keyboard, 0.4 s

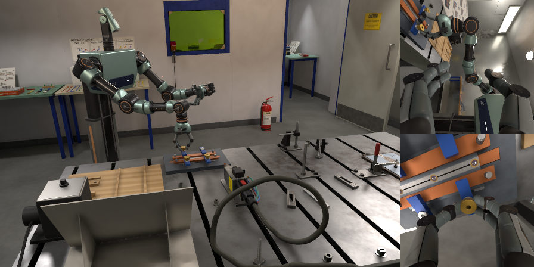R -117 636 1541, 0 100 0, -100 0 8, 20, tips 0 -19 145, 12 19 146, -12 19 147. L -72 413 1814, -52 4 -85, -8 -100 0, 64, tips 0 41 146, 12 -40 147, -12 -40 147. Base. Camera 707, -1 34 94, 100 4 0

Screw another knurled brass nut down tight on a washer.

R> a1 w1 q24 z9 thumb 0 -15 3 index 0 12 2 middle 0 12 3 L> x1
